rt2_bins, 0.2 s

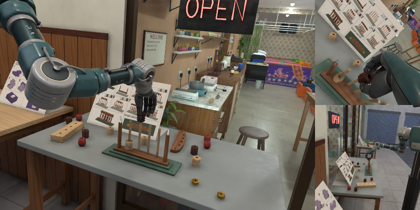R 74 -600 190, 1 -2 -100, 87 -50 2, 28, tips 15 26 124, 22 68 125, 4 69 125, -12 64 122, -28 66 110. Base. Camera -784 -303 504, 88 -38 -28, -37 -93 9

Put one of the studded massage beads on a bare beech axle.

0 129 128 120 126 130 128 220 128 128 128 128 128 128 128 128 128 128 128 128 128 128 128 128 128 128
